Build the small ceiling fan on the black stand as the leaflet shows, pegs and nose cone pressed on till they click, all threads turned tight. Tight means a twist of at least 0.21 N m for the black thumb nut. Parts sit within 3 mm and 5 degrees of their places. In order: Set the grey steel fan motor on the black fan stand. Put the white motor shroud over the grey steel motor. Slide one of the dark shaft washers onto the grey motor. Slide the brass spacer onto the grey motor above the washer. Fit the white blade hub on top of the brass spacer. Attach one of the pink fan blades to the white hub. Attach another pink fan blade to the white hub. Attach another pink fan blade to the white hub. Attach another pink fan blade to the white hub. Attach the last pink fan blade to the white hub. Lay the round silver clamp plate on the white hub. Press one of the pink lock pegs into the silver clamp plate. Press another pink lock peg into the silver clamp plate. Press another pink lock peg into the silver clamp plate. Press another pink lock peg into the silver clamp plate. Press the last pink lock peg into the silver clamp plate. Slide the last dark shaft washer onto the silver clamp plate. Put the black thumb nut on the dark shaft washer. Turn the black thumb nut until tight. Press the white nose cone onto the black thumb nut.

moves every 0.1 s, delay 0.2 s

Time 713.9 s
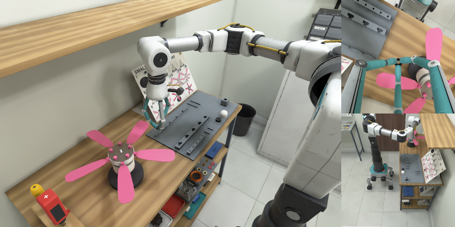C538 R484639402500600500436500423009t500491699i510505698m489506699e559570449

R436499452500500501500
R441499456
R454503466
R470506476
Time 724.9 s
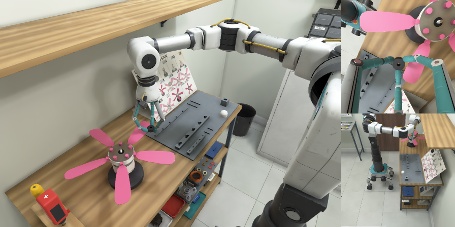C538 R480639399501600500415501553025t500483699i516510699m483511699e554564446

R454502461500467501500
R468506473500477501500
R483506485
hold
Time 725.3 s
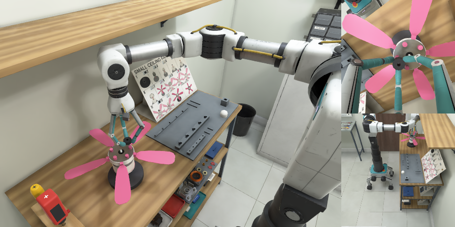C538 R460639383502600500400502509025t500483699i516510699m483511699e537564428

R498501498500498501500
hold
hold
R501499498
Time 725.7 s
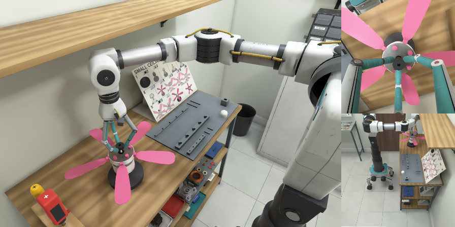C538 R456640380501600500400501498025t500483699i516511699m483511699e534565423

hold
Ri485493495m515493495
R500500499
R500502499
